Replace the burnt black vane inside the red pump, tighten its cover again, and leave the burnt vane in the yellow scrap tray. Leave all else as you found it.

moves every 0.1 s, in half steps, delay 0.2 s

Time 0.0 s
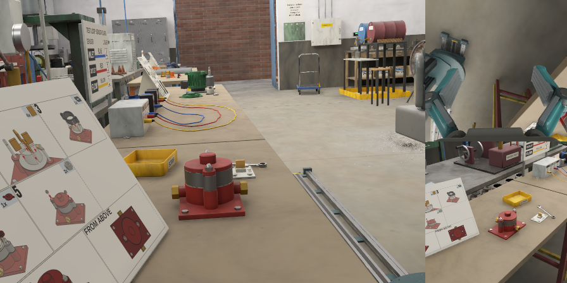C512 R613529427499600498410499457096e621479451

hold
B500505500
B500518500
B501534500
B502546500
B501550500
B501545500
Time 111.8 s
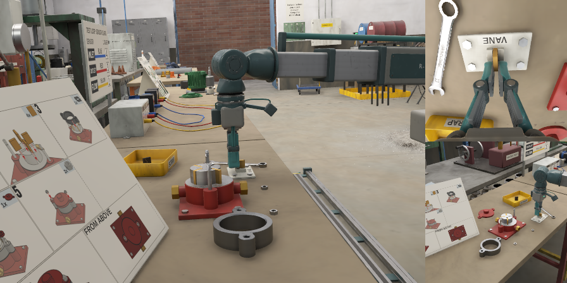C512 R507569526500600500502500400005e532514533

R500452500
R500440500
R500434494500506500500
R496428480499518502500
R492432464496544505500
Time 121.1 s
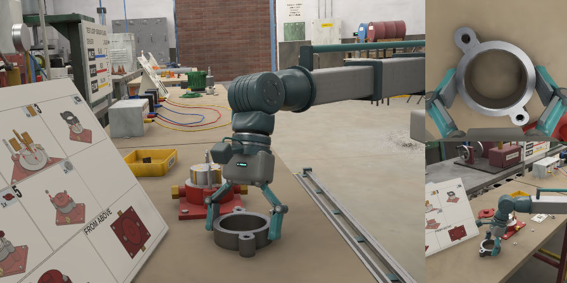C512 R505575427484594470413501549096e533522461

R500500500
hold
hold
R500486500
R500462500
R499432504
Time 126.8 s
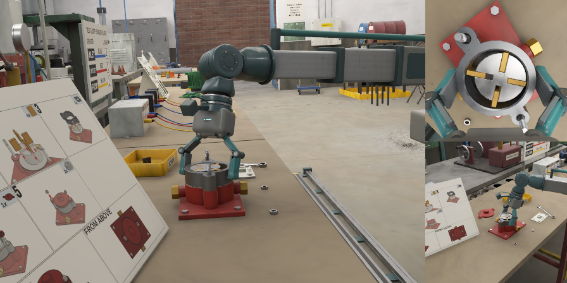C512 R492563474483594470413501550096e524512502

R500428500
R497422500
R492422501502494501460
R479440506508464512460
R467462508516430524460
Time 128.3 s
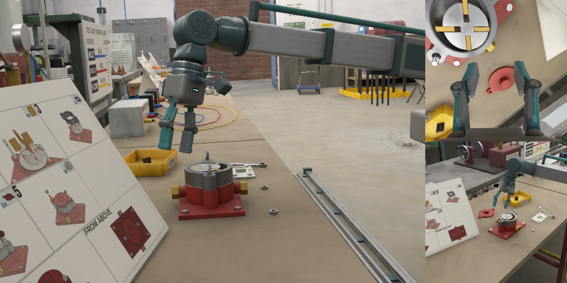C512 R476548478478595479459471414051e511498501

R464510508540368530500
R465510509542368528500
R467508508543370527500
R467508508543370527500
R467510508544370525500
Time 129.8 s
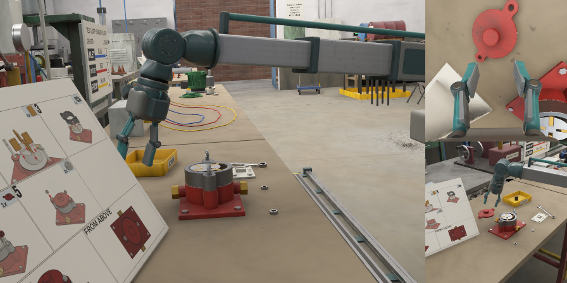C512 R454554483468595495563525574051e495503496

R455530511547386507500
R465544509534420506500
R476552506
R486542504507482501500
hold
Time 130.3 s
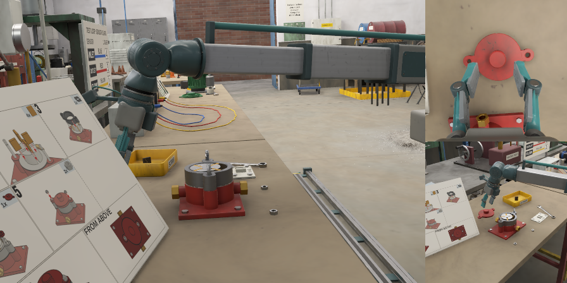C512 R446561485466594499500501600051e489509496

hold
hold
hold
R500514497
R500526497
R498536499
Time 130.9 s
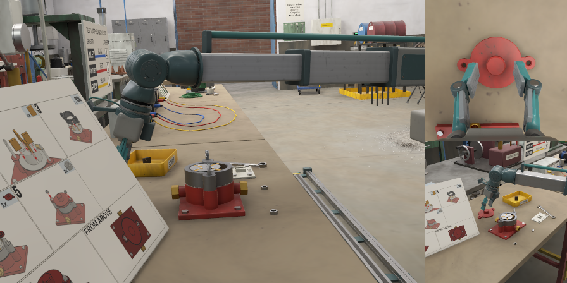C512 R445564486466594499497500600051e488512496

R498536499
R500526500
hold
hold
R500502500
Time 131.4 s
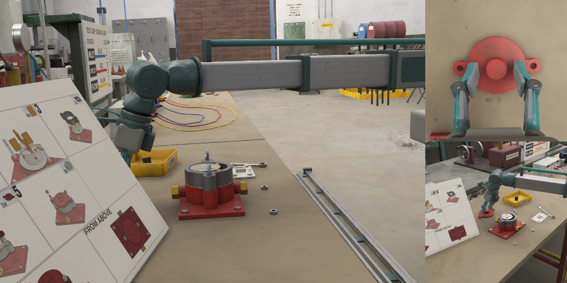C512 R445570485466594499498500600051e488517496

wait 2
R500500500502500501460
R500500500502500501460
R500500500500500500460
hold
R500500500500500500460
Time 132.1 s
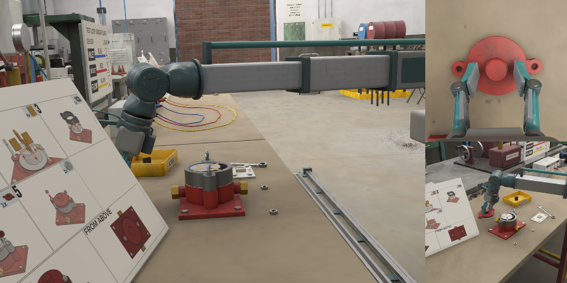C512 R445570485465594499497500600049e488518495

R500500500500500500466
hold
hold
R500488500
R500468500
R510442498
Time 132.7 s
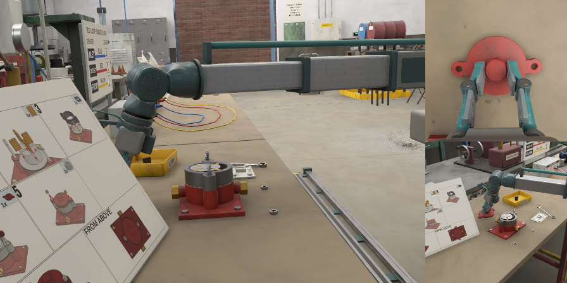C512 R445570485465594499498500600032e488518496

R525416495
R555406489
R588412481
R616422477
R633432473
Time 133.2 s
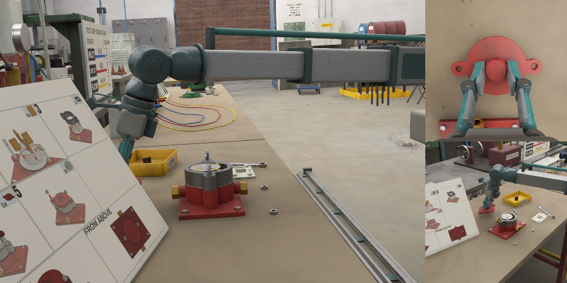C512 R450558484466594499498500600032e494505495

R637438471
R638440472
R637446471
R636454473
R613476477
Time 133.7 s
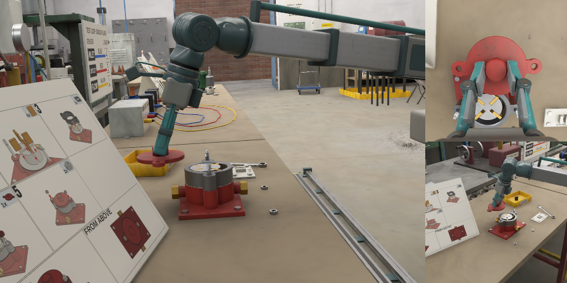C512 R473547479465594499497500600032e515497491

R575506484
R539524492
R514524496
hold
hold
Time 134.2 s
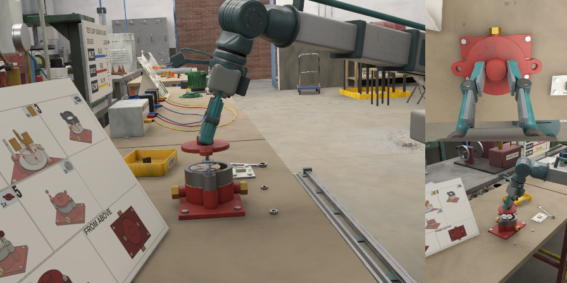C512 R493544475466594499498500600032e534496489

hold
hold
R502500501
R503504500
R503510500
R503512500
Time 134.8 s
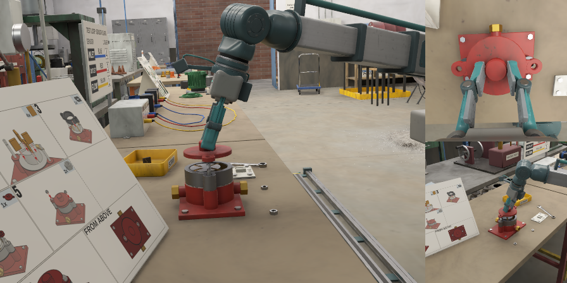C512 R494546475466594499498500600032e534496489

R502512501
R500510500
R502512501
R500512500
R502512501
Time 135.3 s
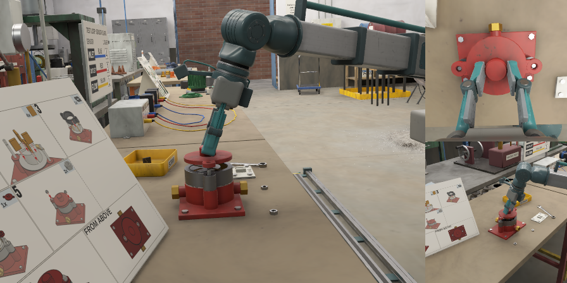C512 R494549475466594499497500600032e535499489

R500510500
R500510500
R501510498
hold
hold
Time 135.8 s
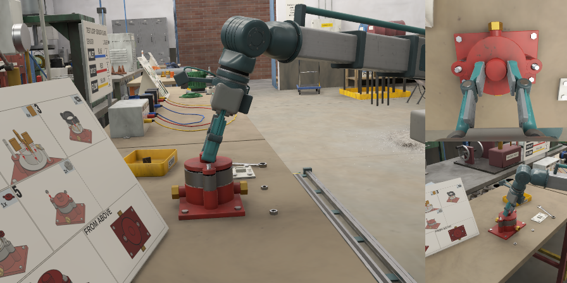C512 R494552475466594499498500600032e534502489

hold
R502504501500500500518
hold
hold
hold
hold
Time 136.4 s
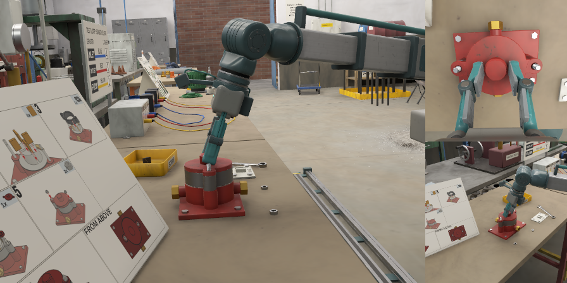C512 R494552475465594499497500600047e535502489

hold
R500488500
R500466500
R502444501500500500474
R507426504
R528446517498504493500
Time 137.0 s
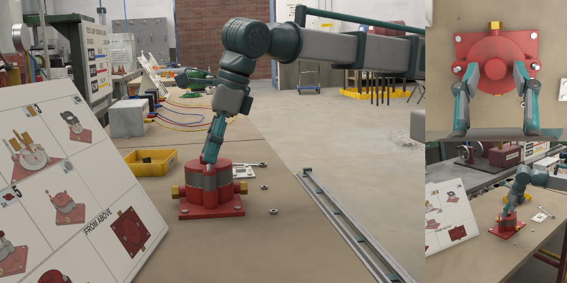C512 R494550475465594499498500600050e535499489

R560492534497510479500
R589542554498516466500
R608576565496520456500
R612592566497520455500
R606596564499518459500
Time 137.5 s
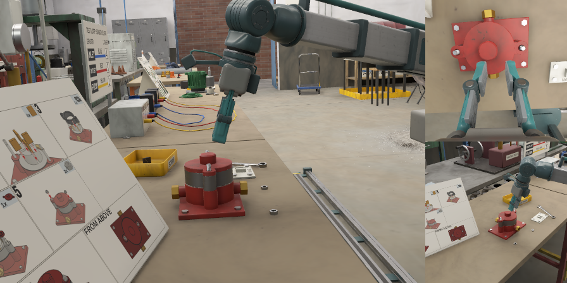C512 R503546481476597500503501600024e539497495

R587594550499514467500
R556586533
R530566518501504490500
hold
hold
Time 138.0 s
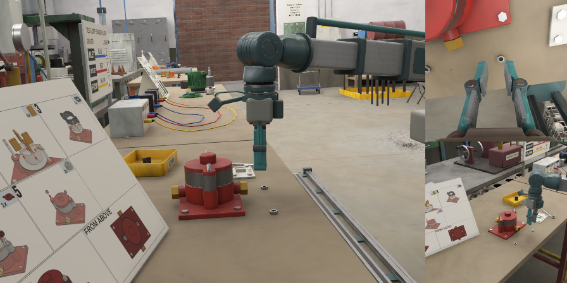C512 R521564491499600499514501599024e544511504

R500504500
hold
hold
R499512502
R499522502
R499530502
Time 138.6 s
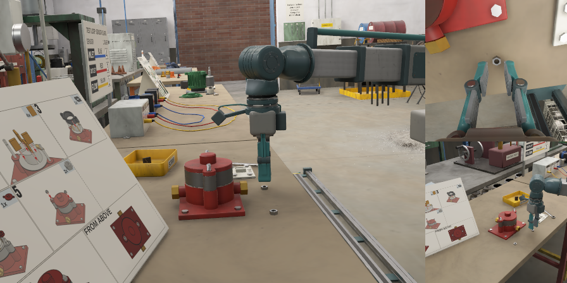C512 R522568492500600500514500599024e544513504

R499530502
R500524500
hold
R500504500500502500500
hold
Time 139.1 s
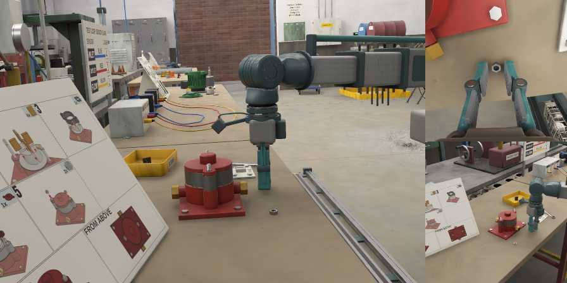C512 R522573492500600500514500599024e544517504

hold
hold
R500500500500500500476
hold
hold
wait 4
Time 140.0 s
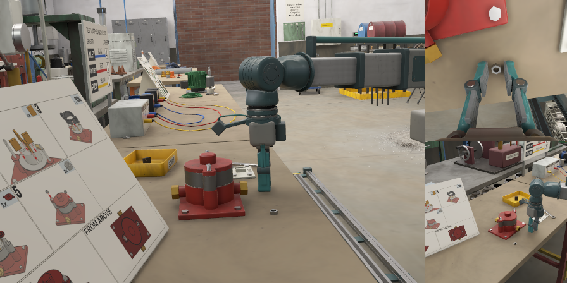C512 R522573492500600500515500599023e544517504

hold
hold
hold
R497486500
R496462499
R479436497500506500500
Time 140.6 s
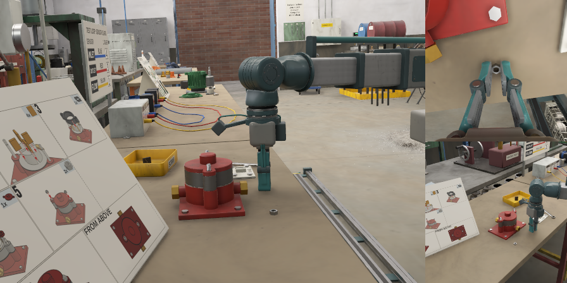C512 R522573492500600500515500599012e544517504

R453418496500516500500
R422408495500530500500
R397404493501542498500
R386404491500550500500
R380410491500550500500
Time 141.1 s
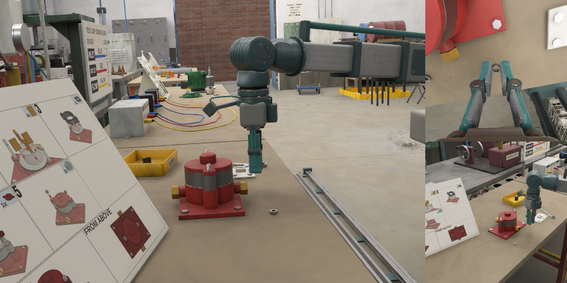C512 R514560491500600500524500597012e534504503

R397436493500542500500
R427482495500528500500
R460512497
R482520500
hold
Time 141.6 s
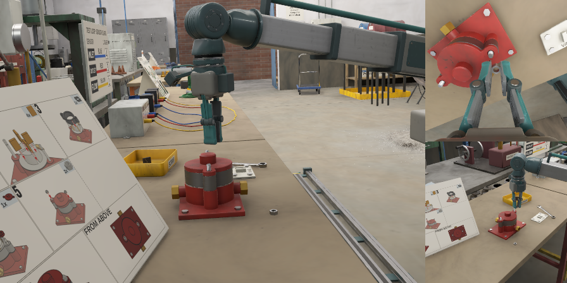C512 R494547490500600500551500586012e515495500

hold
hold
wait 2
R500504500
R501508498
R501512498
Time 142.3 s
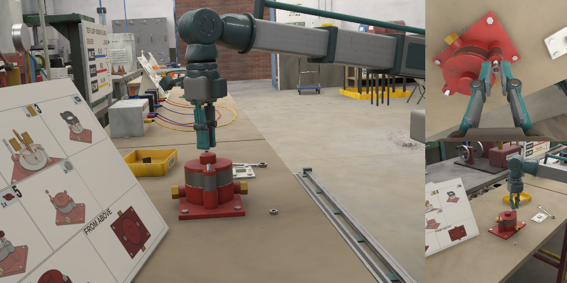C512 R492549490500600500552500586012e515496500

R500514500
R500514500
R500512500
R500508500
hold
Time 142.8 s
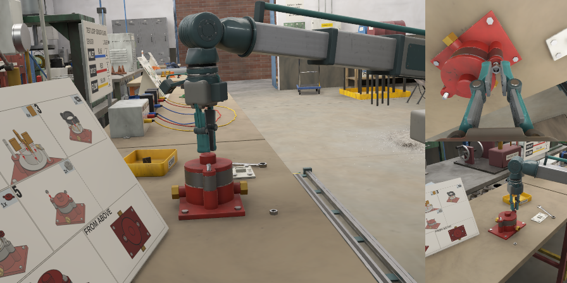C512 R492551490500600500552500586012e515498500

hold
R500502500500532500500
R500502500500566500500
R500504500500606500500
R500504500500630500500
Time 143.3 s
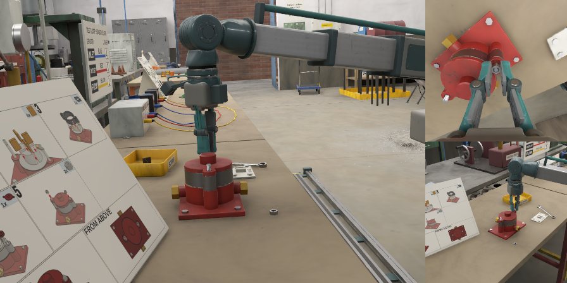C512 R492552490500600500562500578012e515498500

R500504500500644500500
R500504500500650500500
R500504500500652500500
R500504500498654499500
R500504500498654499500
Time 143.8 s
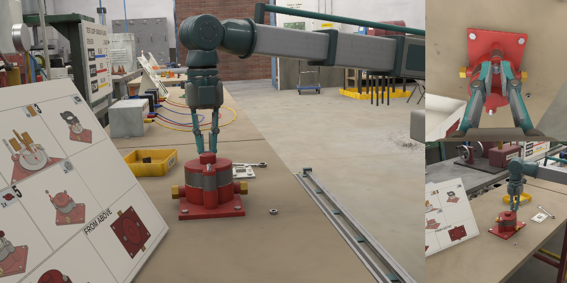C512 R492552490499600500600501496012e515499500

R500504500498654499500
R500504500501654498500
R500504500501654498500
R500504500500654500500
R500504500500654500500
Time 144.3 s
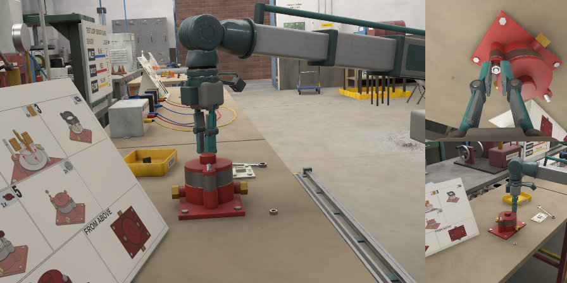C512 R492552490500600500546500411012e515499500

R500504500500654500500
R500504500498654499500
R500504500500654500500
R500504500500654500500
R500504500500654500500
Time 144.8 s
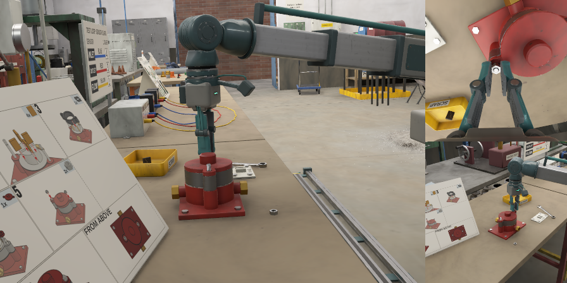C512 R492552490500600500446500416012e515499500

R500504500500654500500
R500504500500654500500
R500504500500652500500
R500504500500640500500
R500504500500624500500
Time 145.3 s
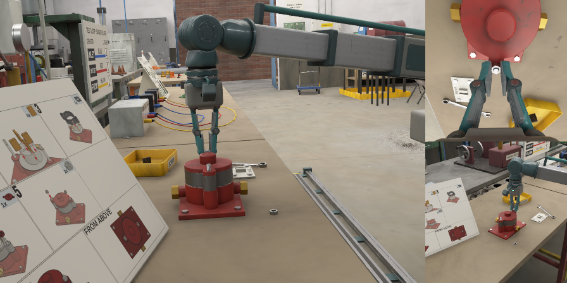C512 R492552490500600500400500505012e515499500

R500504500500596500500
R500504500500570500510
R500504500500544500509
hold
hold
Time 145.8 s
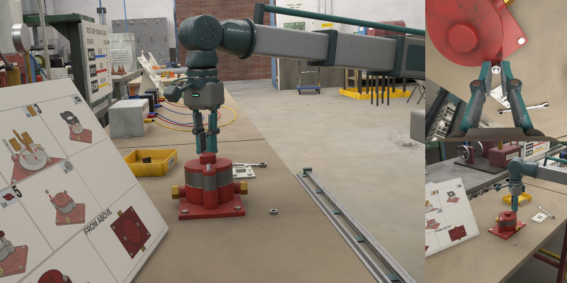C512 R492552490500600500423500564013e515499500

hold
R500498500
hold
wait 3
R500500500500468500500
R500500500500434500500
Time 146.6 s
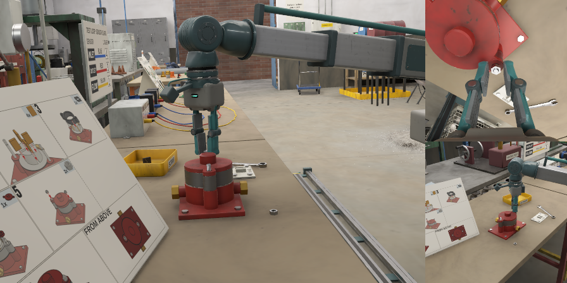C512 R492552490500600500426500567022e515499500

R500500500500396500500
R500500500500374500500
R500500500500360500500
R500500500500354500500
R500500500500352500500
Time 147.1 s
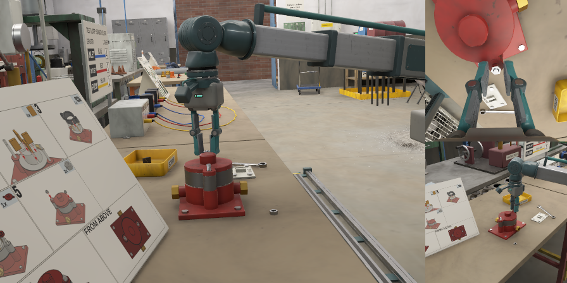C512 R492552490500600500402500518022e515499500

R500500500500350500500
R500500500500350500500
R500500500500350500500
R500500500500350500500
R500500500500350500500
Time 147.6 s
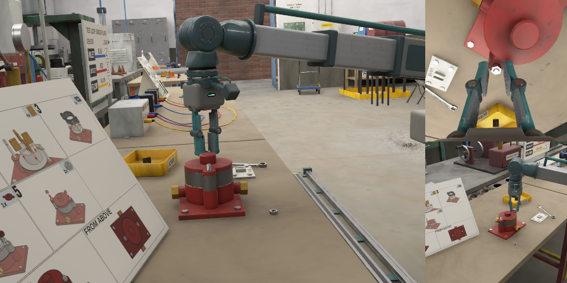C512 R492552490500600500433500426022e515499500

R500500500500350500500
R500500500500350500500
R500498500500350500500
R500498500500350500500
R500498500500350500500
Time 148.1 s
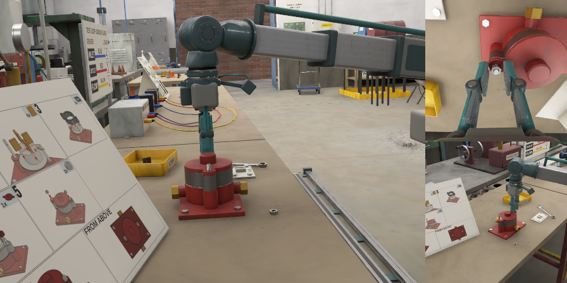C512 R492552490500600500530500404022e515499500

R500500500500350500500
R500500500500350500500
R500500500500350500500
R500500500500350500500
R500500500500350500500
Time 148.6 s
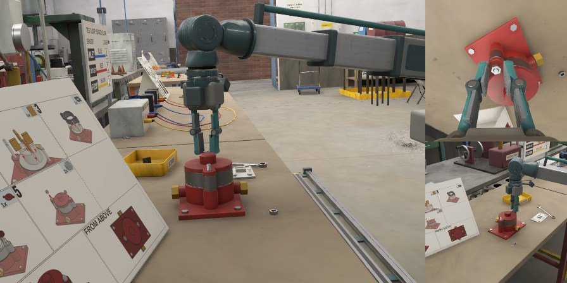C512 R492552490500600500597500476022e515499500

R500500500500350500500
R500500500500354500500
R500500500500364500500
R500500500500380500500
R500500500499408502500
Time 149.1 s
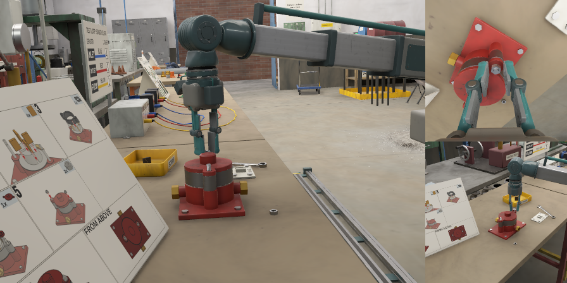C512 R492552490500600500577500563022e514499500

R500500500499434502485
R500500500500460500500
R500500500500478500500
hold
hold
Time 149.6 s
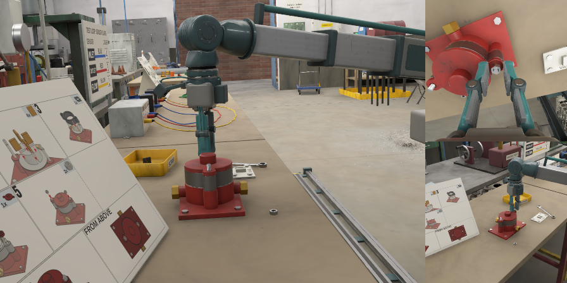C512 R492552490500600500524500597014e515499500

hold
hold
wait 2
R500500500500532500500
R500500500500566500500
R500500500500604500500
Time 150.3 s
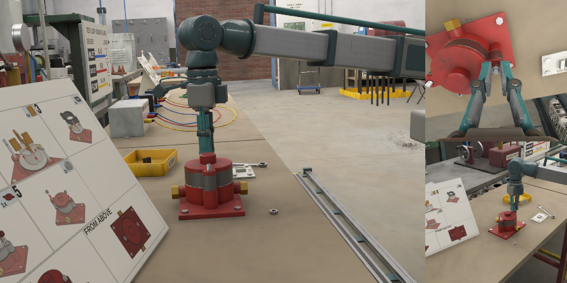C512 R492552490500600500522500598012e515499500

R500500500500628500500
R500500500500640500500
R500500500500646500500
R500500500500648500500
R500500500500650500500
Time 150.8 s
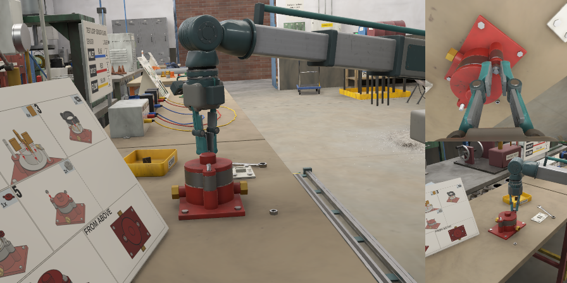C512 R492552490500600500588500548012e515499500

R500500500501650498500
R500500500501650498500
R500500500500650500500
R500500500500650500500
R500500500500650500500
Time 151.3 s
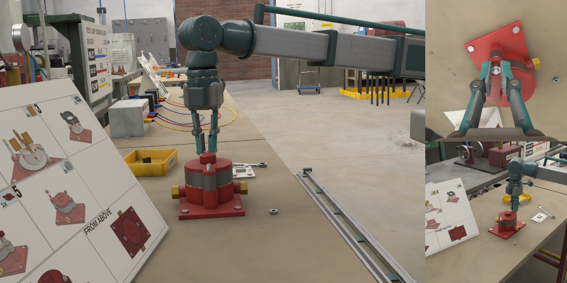C512 R492552490500600500586500449012e515499500

R500500500500650500500
R500500500500650500500
R500500500500650500500
R500500500500650500500
R500500500500650500500
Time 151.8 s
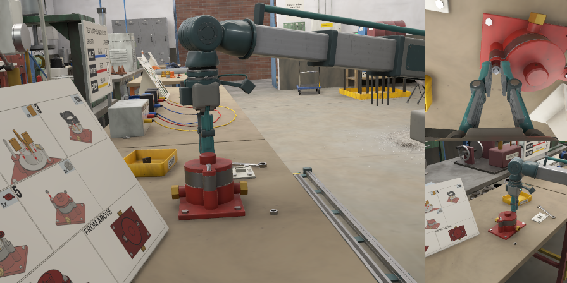C512 R492552490500600500501500400012e515499500

R500500500500650500500
R500500500500650500500
R500500500500650500500
R500500500500650500500
R500500500500650500500
